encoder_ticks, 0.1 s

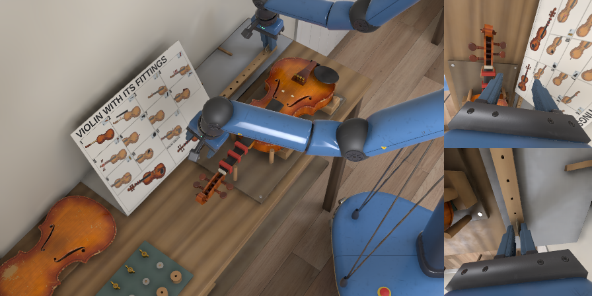R joints 28 24 61 -8 -89 98, 490 -472 886, -12 -9 -99, 80 -59 -4, 15. L joints -12 40 60 13 -83 -114, 698 34 1036, 23 -27 -94, 76 -55 34, 62. Torso joints 820. Base. Camera 614 979 2378, 2 -57 -82, -100 0 -2
2372,2325,2744,1961,1034,3166,15,1911,2500,2729,2193,1101,748,62,820,0,0,2048

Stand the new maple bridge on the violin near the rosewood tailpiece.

2373,2326,2742,1961,1035,3165,0,1911,2501,2729,2193,1101,748,62,820,0,0,2048
